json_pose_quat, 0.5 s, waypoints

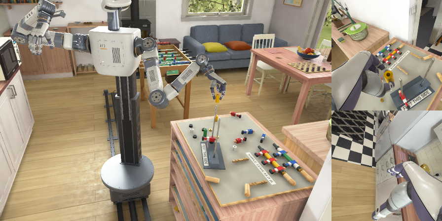R 360 -270 555, 0 0 -100, 100 0 0, 96, tips 15 -12 123, 21 106 124, 4 106 125, -13 107 122, -28 104 102. L 278 655 335, 43 1 -90, -4 -100 -3, 8, tips 16 -31 124, 16 -62 125, 7 -45 64, -10 -42 57, -22 -41 52. Base. Camera 1520 584 932, -86 -15 -49, -18 98 2
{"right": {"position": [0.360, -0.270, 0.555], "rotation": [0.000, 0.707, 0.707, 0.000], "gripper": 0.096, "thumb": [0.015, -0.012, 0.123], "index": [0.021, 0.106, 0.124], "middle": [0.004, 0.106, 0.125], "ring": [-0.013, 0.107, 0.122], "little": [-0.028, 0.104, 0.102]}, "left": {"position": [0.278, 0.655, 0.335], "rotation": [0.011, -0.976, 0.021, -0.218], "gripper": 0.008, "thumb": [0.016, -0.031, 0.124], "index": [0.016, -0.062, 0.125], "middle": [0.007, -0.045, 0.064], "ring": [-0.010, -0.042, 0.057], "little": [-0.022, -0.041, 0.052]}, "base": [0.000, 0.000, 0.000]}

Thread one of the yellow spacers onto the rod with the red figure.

{"left": {"position": [0.285, 0.653, 0.339], "rotation": [0.009, -0.976, 0.017, -0.219], "gripper": 0.000, "thumb": [0.017, -0.037, 0.123], "index": [0.017, -0.057, 0.123], "ring": [-0.011, -0.042, 0.057], "little": [-0.021, -0.041, 0.052]}}
